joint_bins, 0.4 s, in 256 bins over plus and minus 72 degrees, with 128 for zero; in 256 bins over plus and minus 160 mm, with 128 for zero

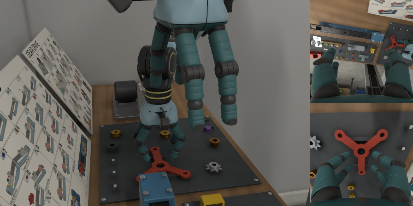R joints 33 25 -62 84 41 -83 58, 435 -112 899, 0 0 -100, 99 -15 0, 48, tips 18 -32 131, 19 32 131, -19 32 131, -19 -32 131. L joints 72 40 -70 98 -102 100 -35, 489 164 1156, 0 0 -100, 0 -100 0, 112, tips 19 66 131, 19 -66 131, -19 -66 131, -19 66 131. Torso joints 901. Base. Camera 627 473 1286, -28 -88 -39, -95 31 -2

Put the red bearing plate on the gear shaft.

127 126 127 121 127 133 126 110 128 128 128 128 128 128 128 128 128 128 128 128 128 128 128 128 128 128 128 255 128 128 128 128 128 128 128 128 128 128 128 128 128 128 128 128
